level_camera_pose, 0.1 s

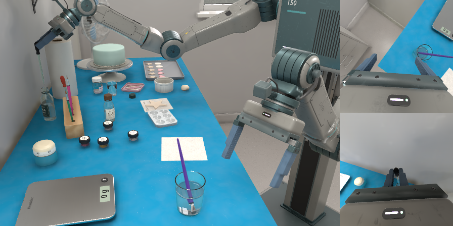R -448 257 1070, -72 56 -42, -50 0 86, 14. L 160 365 512, -38 88 -29, -62 0 79, 110. Camera 542, 0 44 90, 100 0 0
R388564517428556458450500586014 L540591378462588471438500579110

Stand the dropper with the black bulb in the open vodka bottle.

R388565518429556458451501587011
